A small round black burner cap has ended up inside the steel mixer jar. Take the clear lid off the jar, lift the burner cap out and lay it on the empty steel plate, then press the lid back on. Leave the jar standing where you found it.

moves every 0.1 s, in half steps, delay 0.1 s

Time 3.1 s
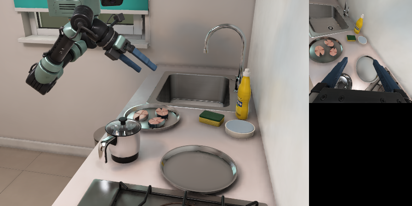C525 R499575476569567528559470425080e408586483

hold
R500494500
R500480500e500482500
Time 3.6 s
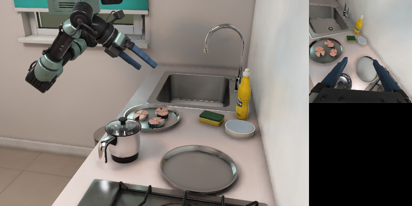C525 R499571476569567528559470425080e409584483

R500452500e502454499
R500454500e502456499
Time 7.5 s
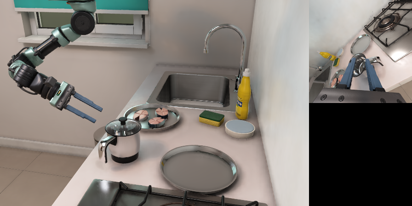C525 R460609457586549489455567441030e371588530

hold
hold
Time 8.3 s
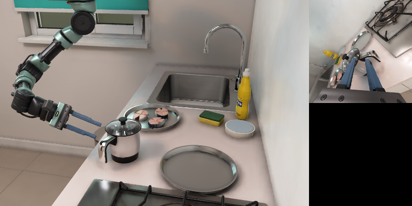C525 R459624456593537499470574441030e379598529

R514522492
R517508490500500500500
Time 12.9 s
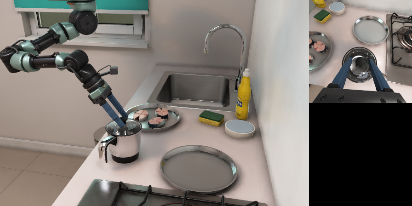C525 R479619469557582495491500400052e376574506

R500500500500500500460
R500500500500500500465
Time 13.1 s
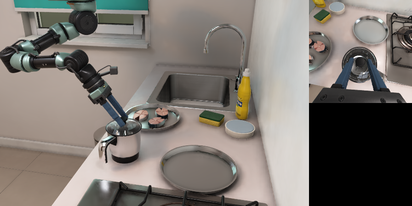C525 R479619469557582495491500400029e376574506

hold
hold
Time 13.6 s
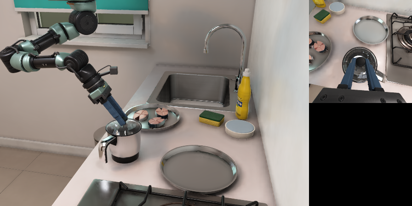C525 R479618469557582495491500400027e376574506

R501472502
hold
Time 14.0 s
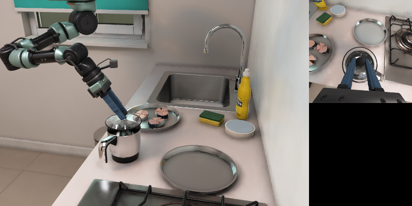C525 R479613469557582495491500400027e376572505

R504500502
R522500513
R542500523
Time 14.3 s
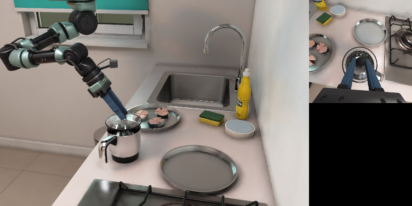C525 R480613470557582495491500400027e377572504

R549500526
R546500525e546564491
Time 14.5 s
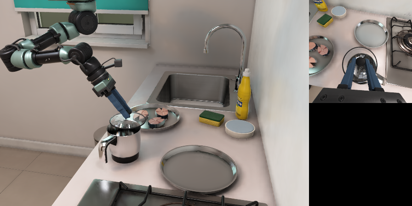C525 R486613473557582495491500400027e381573501

R541498522e570618513
R540498520e583618521
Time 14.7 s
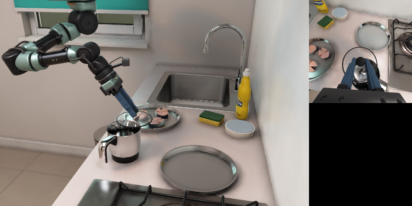C525 R491613475557582495491500400027e388586502

R553500528e605610524
R572500539e630606530
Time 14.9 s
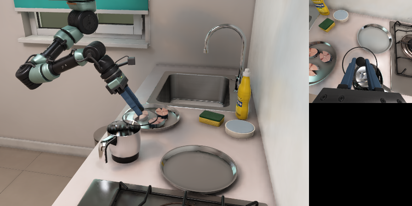C525 R496613477557582495491500400027e399598504

R585500547e640586533
R589502549e630562537
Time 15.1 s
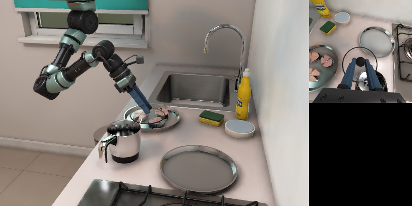C525 R504613482557582495491500400027e415607507

R587502550e618542541
R587502550499500498500e605528544
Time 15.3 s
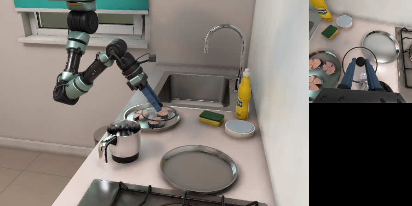C525 R514613487557582495491500400027e429612511

R586512548e587520543
R585526547e567516543
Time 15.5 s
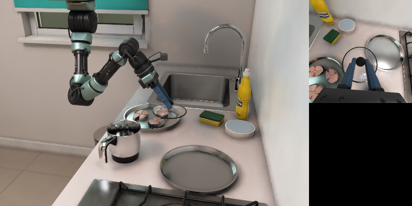C525 R521614491557582495491500400027e434613514

R577544543e546516548
R562564536e520516547
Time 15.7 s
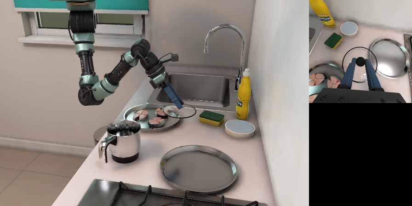C525 R533618497557582495491500400027e444616521

R544580525
R526590515
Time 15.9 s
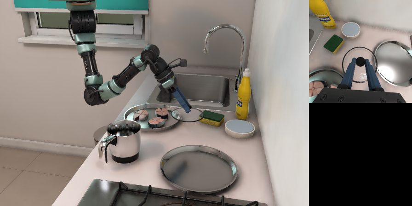C525 R539626501557582495491500400027e445618526

R513586508
R504572502
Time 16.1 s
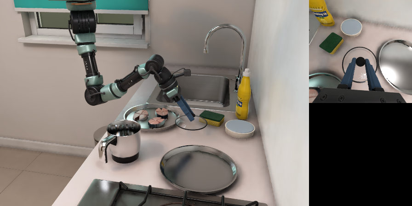C525 R541636502557582495491500400027e443620532

R500554500
R500536500
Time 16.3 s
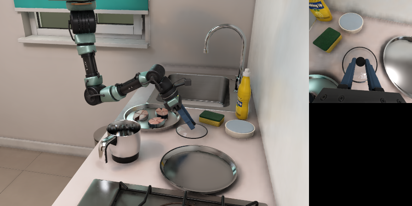C525 R541644502557582495491500400027e441621535

R500520500
hold
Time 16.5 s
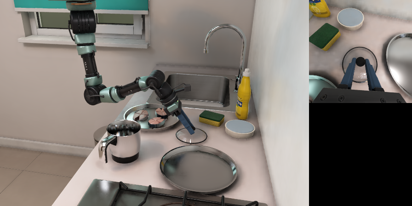C525 R541647502557582495491500400027e441621536

R500500500
hold
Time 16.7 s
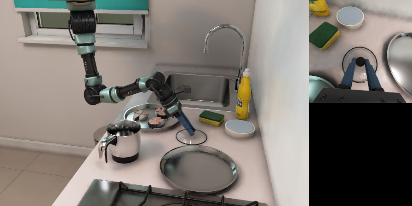C525 R541648502557582495491500400027e441621536

R500500500500500500526
hold
hold
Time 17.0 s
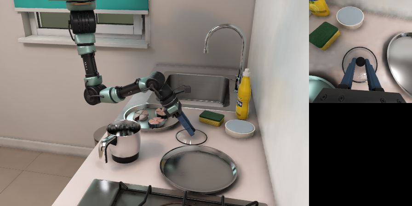C525 R541648502557582495491500400038e441621536

hold
hold
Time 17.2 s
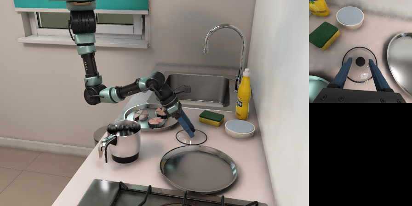C525 R541648502557582495491500400053e441621536

hold
Re506500508
hold
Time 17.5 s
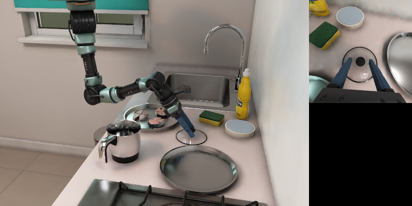C525 R541648502557582495491500400053e442621537

R501500502e508502514
Re510502517
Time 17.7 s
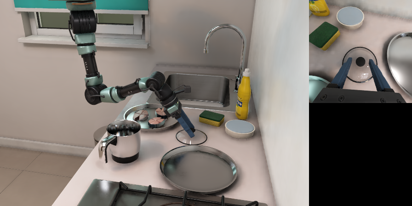C525 R542648502557582495491500400053e442622538

hold
Re506500511
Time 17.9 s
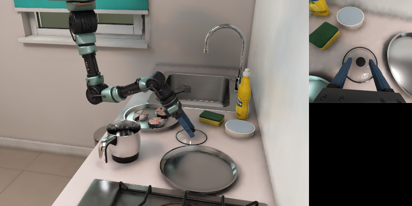C525 R542648502557582495491500400053e443622539

hold
Re507500512
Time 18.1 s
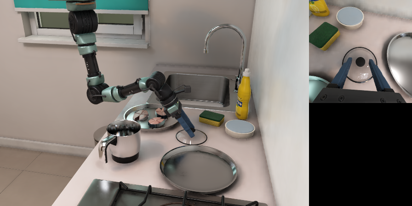C525 R542647502557582495491500400053e444622541

hold
Re507500512
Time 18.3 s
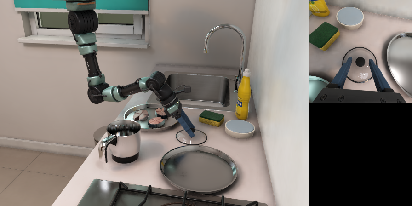C525 R542648502557582495491500400053e444622542

hold
Re507500510
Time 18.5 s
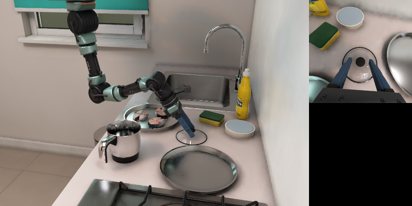C525 R542648502557582495491500400053e445622542

hold
Re508500511
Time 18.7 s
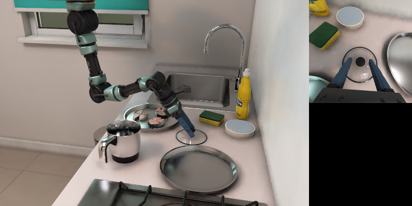C525 R542648502557582495491500400053e446622544

hold
Re508500514
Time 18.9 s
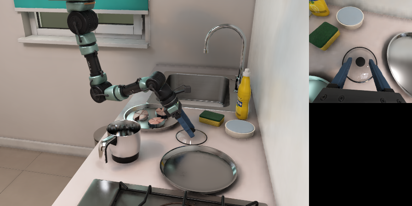C525 R542648502557582495491500400053e446622545

hold
Re511498514
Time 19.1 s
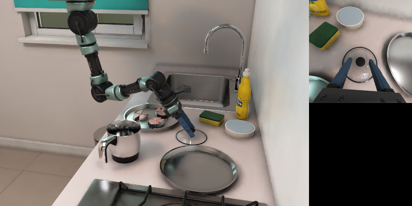C525 R541648502557582495491500400053e447622546

hold
Re512498516
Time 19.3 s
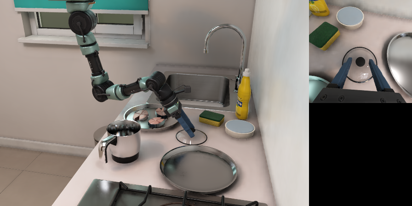C525 R541648502557582495491500400053e448622547

Re516496521
Re517496522
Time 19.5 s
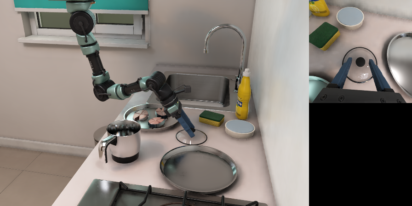C525 R542648502557582495491500400053e450621550

Re518494524
R500498500e522492526
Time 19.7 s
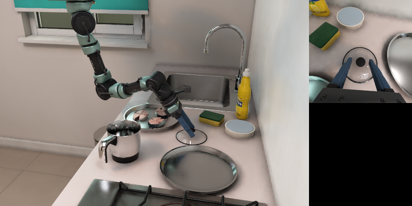C525 R542648502557582495491500400053e452621553

R500476500e528490521
R500448500501500502500
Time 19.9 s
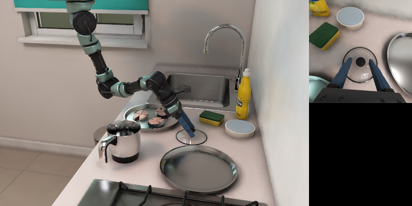C525 R542647502557582495491500400053e455620555

R497432500500496510500
R496428501498490521500
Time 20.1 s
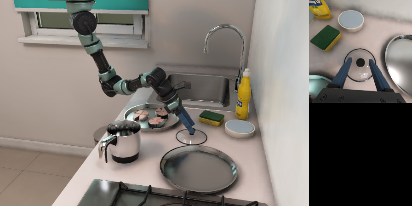C525 R542642502557582495491500400053e457619556

R490436497498490524500
R485446494499490518500
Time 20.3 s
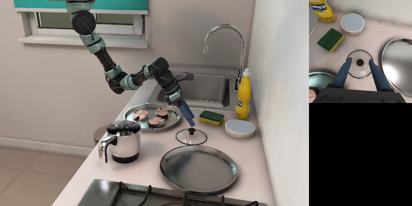C525 R541632502549587497496499400053e471612556

R480450490498492517500
R478452484498492517500e575436524
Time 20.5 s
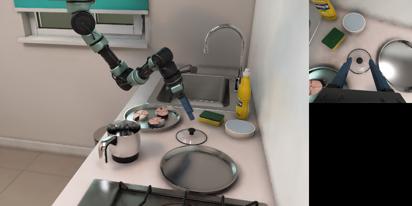C525 R539626502543590498500498400053e476608554

R454458472497490520500e601398555
R425470466499486526500e590390540
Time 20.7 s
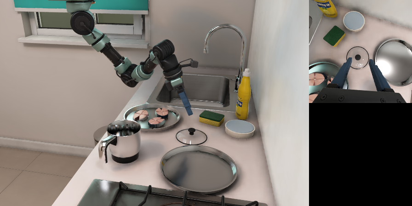C525 R537622499539592498501497400053e481604556

R405484456499488526500e559416506
R400496450500490523500e537446482
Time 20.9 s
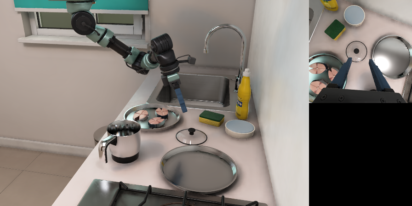C525 R526618495528596500508498400053e494588561

R401504444497490520500e527460470
R404506445496492518500e521464462
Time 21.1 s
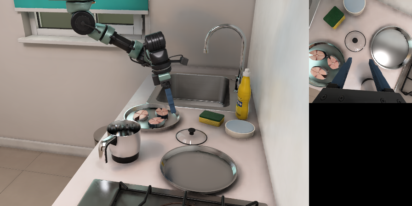C525 R515618489521598501512499401053e498583557

R402506446498492517500e520462460
R401506444498492517500e520456453
